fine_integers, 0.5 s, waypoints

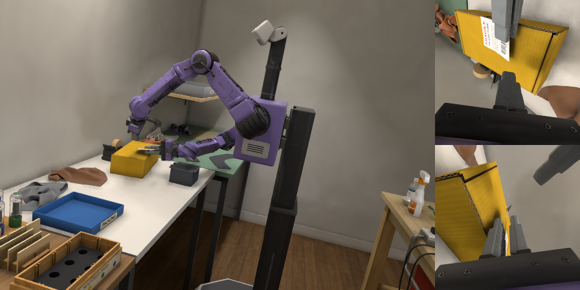R 562 -13 121, 98 6 -17, 17 1 99, 13. L 605 54 182, 29 -55 -78, -5 81 -59, 0. Base. Camera -62 1491 554, 19 -96 -22, -96 -22 17
56239,-1259,12096,12970,13807,11643,1333,60514,5360,18188,-1983,27321,-8816,0,0,0,0

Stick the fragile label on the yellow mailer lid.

52684,-3477,15334,14080,14916,10737,1333,60500,5353,18193,-1983,27319,-8809,290,1,-1,0
